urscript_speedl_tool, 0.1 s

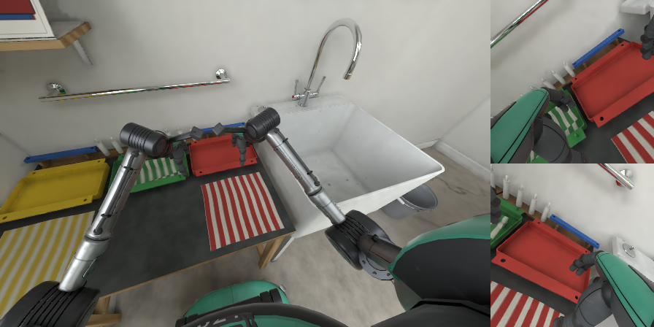R -10 419 422, -10 100 -1, -25 -1 97, 80, tips 15 -1 124, 24 94 126, 6 94 125, -10 40 66, -22 39 59. L -193 418 372, 9 100 4, 24 1 -97, 80, tips 15 1 124, 24 -94 125, 6 -94 125, -10 -40 66, -21 -39 59. Base. Head -14 42. Camera 560, 2 75 66, 100 -3 0

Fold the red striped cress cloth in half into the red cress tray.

speedl(in_tool([-0.090, -0.123, 0.058, -0.01, 0.01, -0.04]), a=5) # right
rq_move(42) # right
set_thumb([0.000, 0.000, 0.000]) # right
set_index([0.000, 0.000, 0.000]) # right
set_middle([0.000, 0.000, 0.000]) # right
set_ring([0.000, 0.000, 0.000]) # right
set_little([0.000, 0.000, 0.000]) # right
speedl(in_tool([0.081, 0.142, 0.072, 0.02, 0.00, -0.04]), a=5) # left
rq_move(42) # left
set_thumb([0.000, 0.000, 0.000]) # left
set_index([0.000, 0.000, 0.000]) # left
set_middle([0.000, 0.000, 0.000]) # left
set_ring([0.000, 0.000, 0.000]) # left
set_little([0.000, 0.000, 0.000]) # left
set_base([0.000, 0.000, 0.00])
set_head([0.00, 0.00])
